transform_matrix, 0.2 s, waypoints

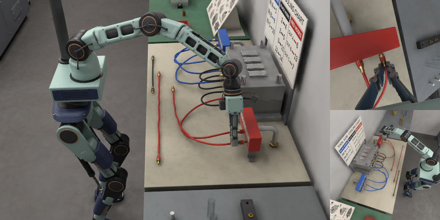R 644 -393 88, 4 -39 -92, -1 -92 39, 9. Base. Camera 384 -1483 1095, 0 79 -61, 100 -2 -3
matrix: 0.999 -0.010 0.039 0.644 0.006 -0.921 -0.389 -0.393 0.040 0.389 -0.920 0.088; gripper: 0.009
base: 0.000 0.000 0.000

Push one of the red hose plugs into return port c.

matrix: 1.000 -0.003 0.022 0.645 0.006 -0.923 -0.386 -0.393 0.021 0.386 -0.922 0.090; gripper: 0.000
